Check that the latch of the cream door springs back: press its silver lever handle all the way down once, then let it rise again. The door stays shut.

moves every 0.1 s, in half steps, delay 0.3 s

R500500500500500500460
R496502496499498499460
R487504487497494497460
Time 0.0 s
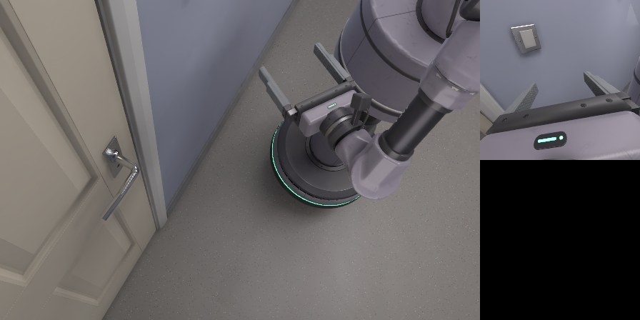C570 R549690372455518587588496547110e602610348

R474506478496490493460
R464508468494486489460
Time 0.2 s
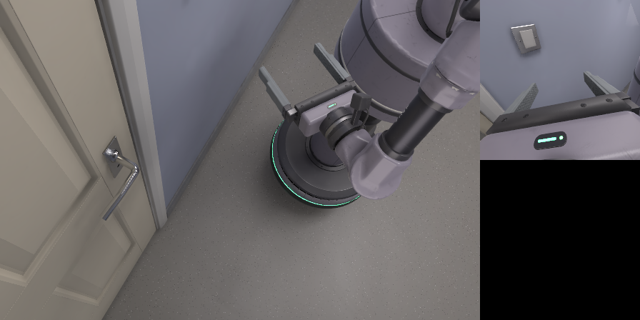C570 R549690372455519587588496547110e602610348

R453512459493482487460
R444516451490478485460
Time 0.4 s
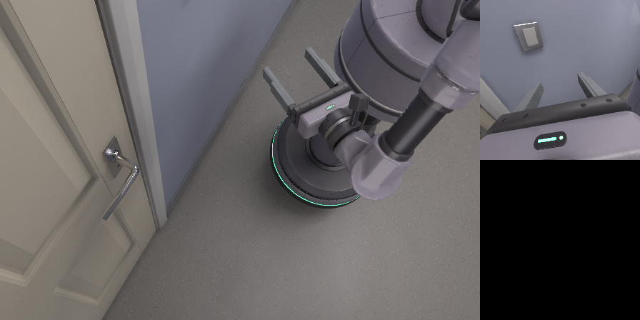C570 R547691371453520586587495549072e602610348

R437516441489474483460
R433516437487470482470
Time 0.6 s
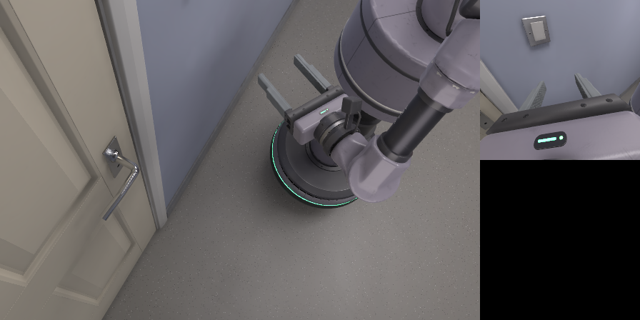C570 R543692367449525583584492554060e602609349

R430518434487468482500
R430518434489468483500
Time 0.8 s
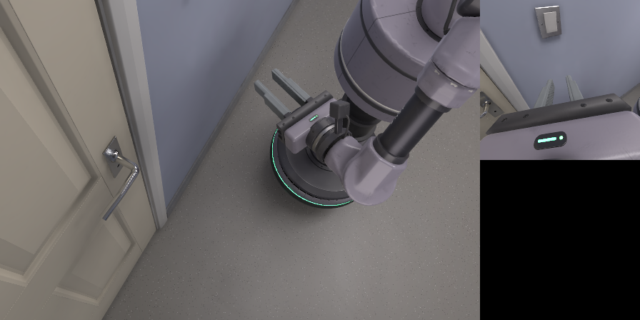C570 R536693361444531577579489561019e601610349

R432518433489468483500
R433516431487468482500
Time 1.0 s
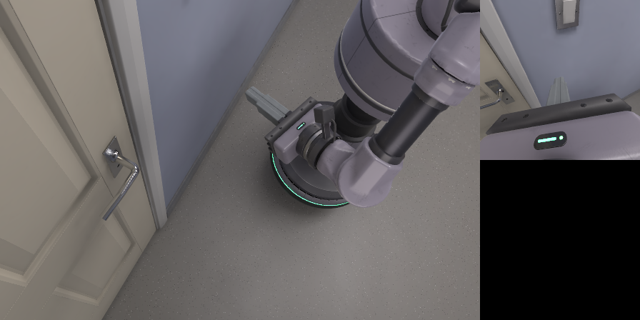C570 R529695354439538569571487569000e600609350

R432516433487468482500
R433516434487466485500
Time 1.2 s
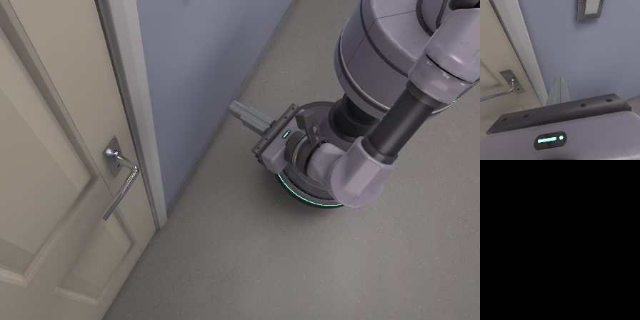C570 R521697347434545561562485577000e599610350

R434516433487466487500
R437516433487466487500
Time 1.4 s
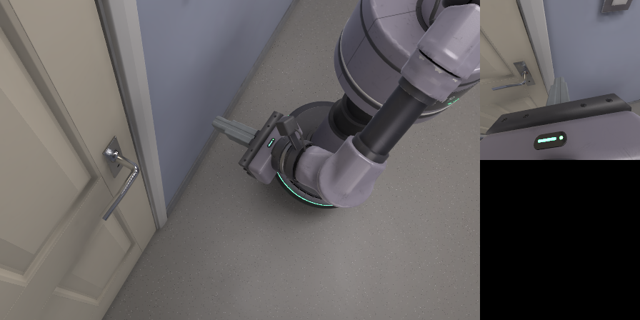C570 R514699339432552552552485584000e597610351

R436516434487466487500
R437516435487466487500
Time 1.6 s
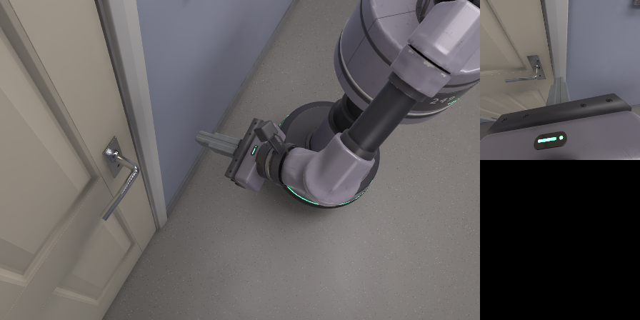C570 R507701332429558541541486590000e595611352

R442516440486466489500
R447514442486466492500
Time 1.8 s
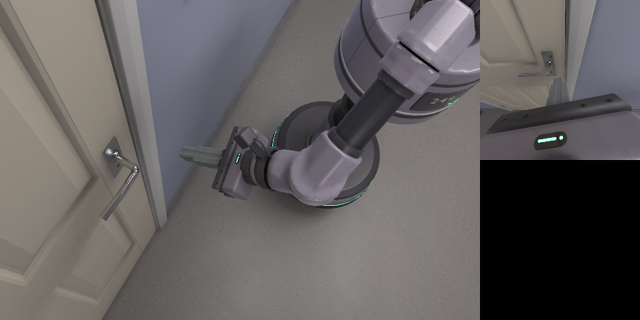C570 R500703325428563530529487595000e592613353

R454512449487470496500
R463510458489476497500
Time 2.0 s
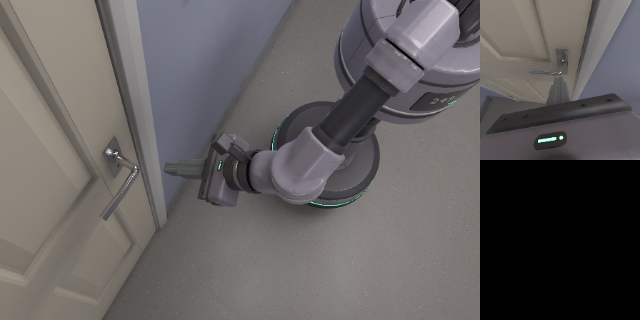C570 R493705318428567519517490598000e589616354

R473508471491482497500
R481506479494486500500
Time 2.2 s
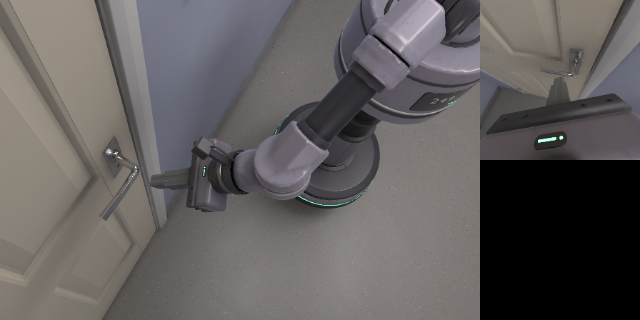C570 R488706312429570508506494600000e586618355

R489502489496490501500
R496502496497496500500
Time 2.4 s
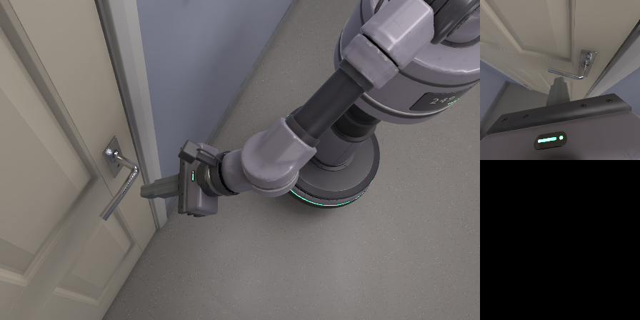C570 R484707308429571500498497600000e584620356

hold
hold
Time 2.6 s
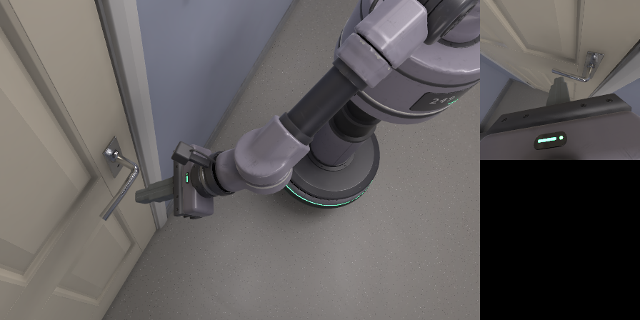C570 R482708307429571496494499600000e583622356

R499500499
R487500499500500503500
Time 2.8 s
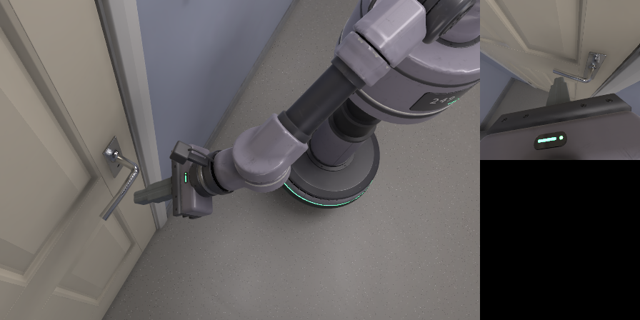C570 R482708306429571495493500600000e582622357

R472502497500500508500
R455506495497500514500
R441510495497500520500
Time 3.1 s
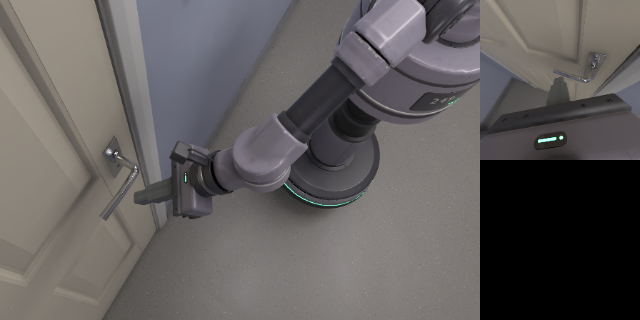C570 R482708306429571495493500600000e582622357

R431518493499500524500
R432528492499500527500
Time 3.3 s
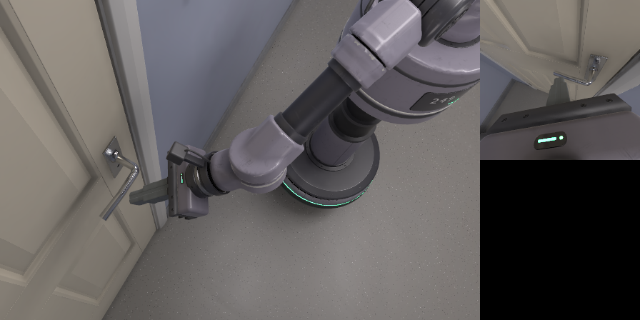C570 R479708306428569495493500600000e581624356

R450536493497498523500
R470540496497498517500
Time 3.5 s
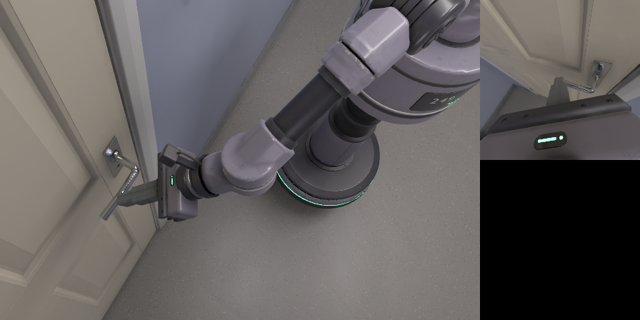C570 R473709306423564495493500600000e579630356

R484536499499500510500
R493534499
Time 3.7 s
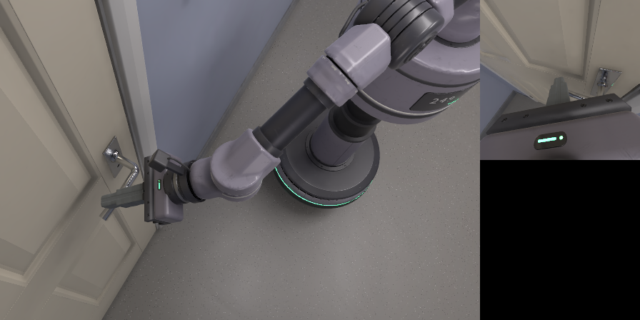C570 R465712305418557495493500600000e576639355

R496538501
R499542504
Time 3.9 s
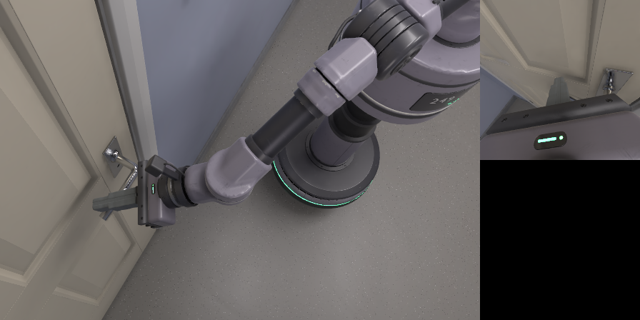C570 R462717305415552494493500600000e575646355

R499550510
R502552513
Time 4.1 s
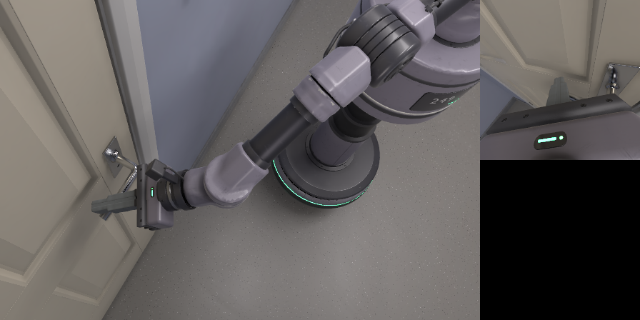C570 R461720305414551494493500600000e575650354

R503552520
R504554524
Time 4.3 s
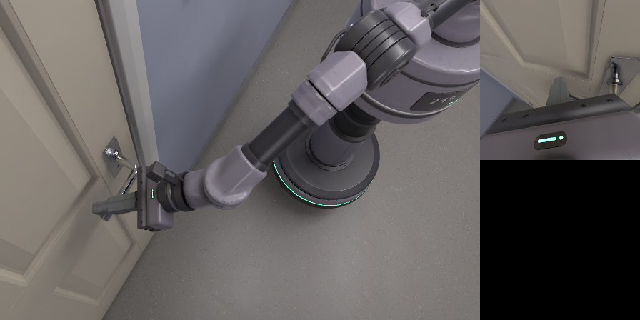C570 R461724305413550494493500600000e575654355

R504544527
R503534525
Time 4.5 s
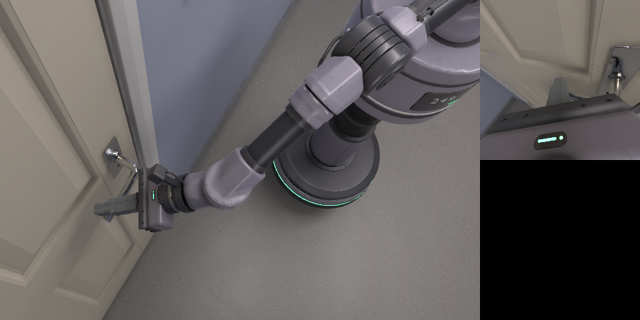C570 R461728305413550494493500600000e574657355

R500524520
hold
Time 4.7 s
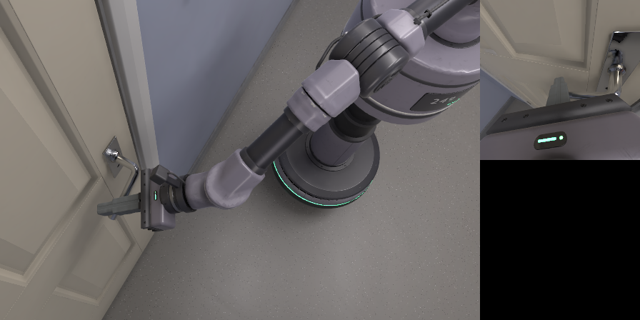C570 R462733307413550494493500600000e574659355

R499522518
hold
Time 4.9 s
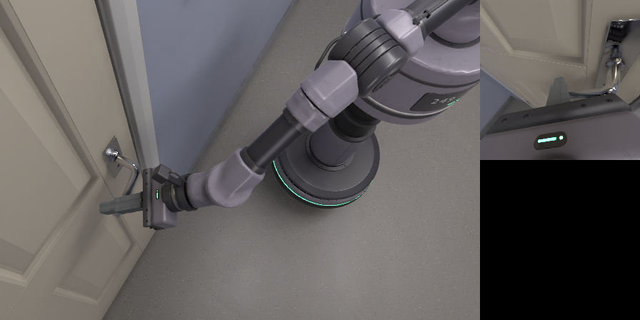C570 R462734308413549493492500600000e574659355

R497520517
R493510513
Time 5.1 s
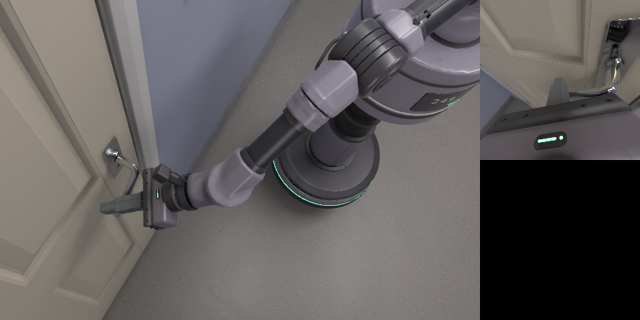C570 R462735308413550493492500600000e574659355

R487498507
R482476499
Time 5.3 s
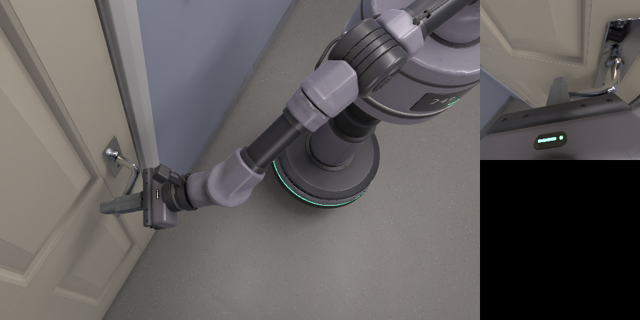C570 R462735308413550494493500600000e574659355

R482458493
R486452494
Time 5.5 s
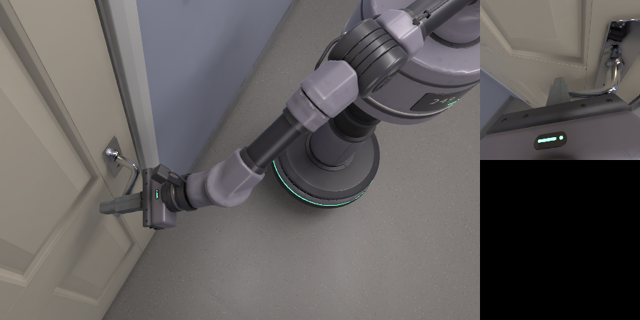C570 R462734308414550494493500600000e574659355

R493448496
R507442499
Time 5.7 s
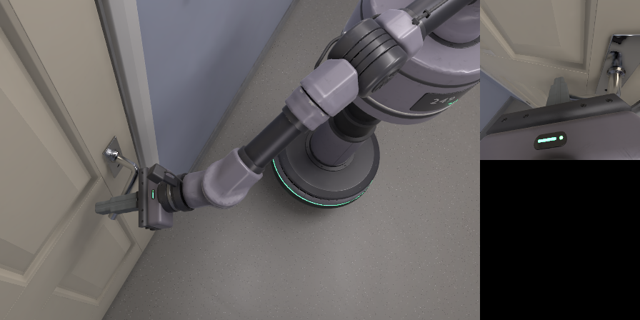C570 R460730307414550494493500600000e574659355

R523438500
R538446501
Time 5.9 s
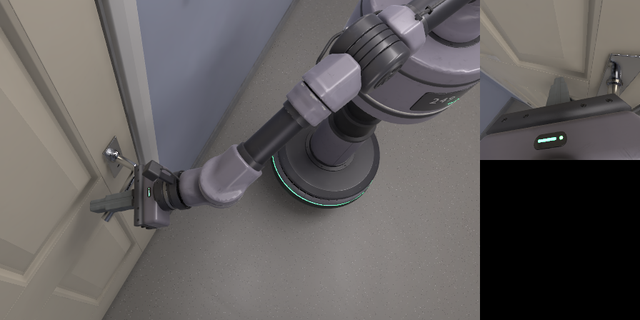C570 R459724306414550494493500600000e574657355

R548462505
R544478504
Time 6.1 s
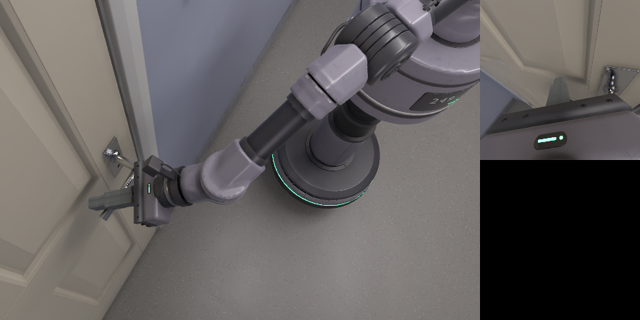C570 R460718306414550494493500600000e574650355

R531488503
R516496501
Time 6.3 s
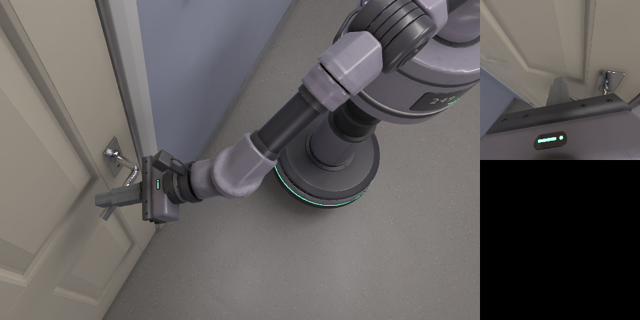C570 R465712306414550493493500600000e576640355

hold
R501500501
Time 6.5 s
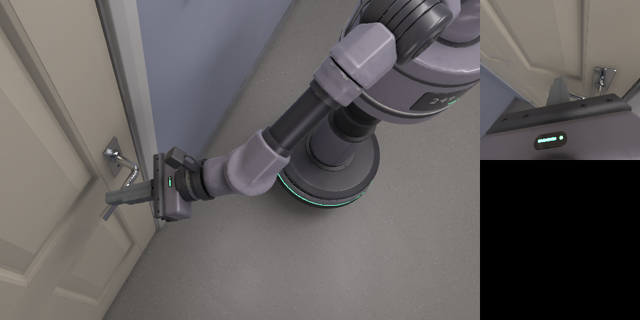C570 R469710307414550493492500600000e578633355

hold
R503498500500500500540
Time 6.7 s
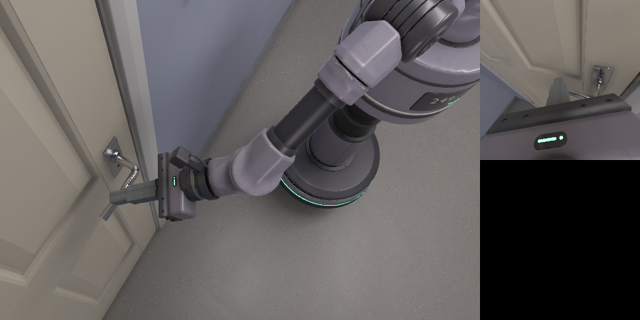C570 R471710307414550494493500600000e579631355

R513494501501500496540
R525488503501500490540
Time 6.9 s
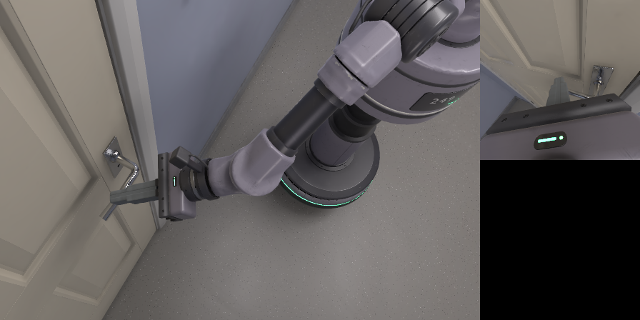C570 R471710307414550494493500600000e579631355

R544478504500500483540
R558472504501500479540
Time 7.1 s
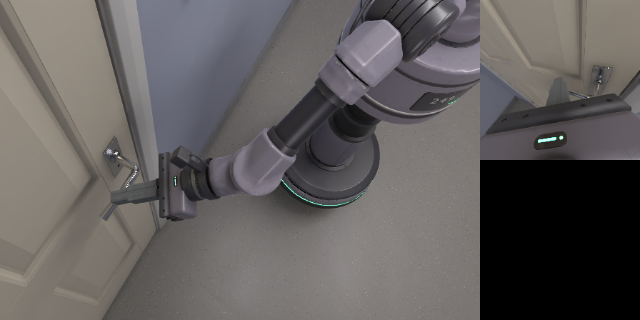C570 R471710307414551494493500600000e579631355

R564470504503500475540
R561472504503500475540
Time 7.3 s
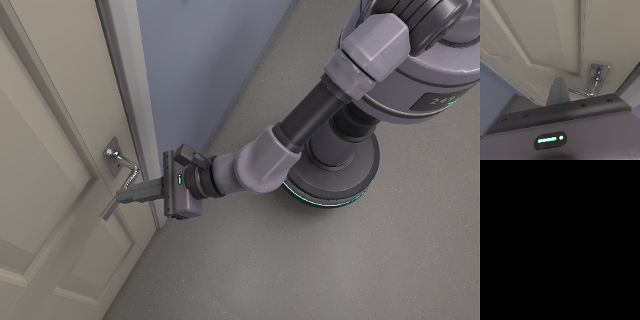C570 R475708307416554494493500600000e580628355

R547478504503500480540
R531486503501502487540
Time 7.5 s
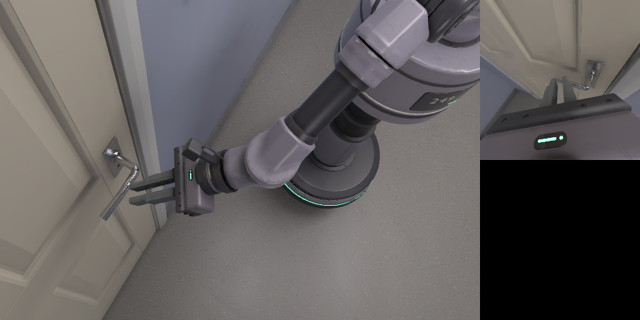C570 R482705308421561494492500600025e583621356

R516494501500502492535
hold
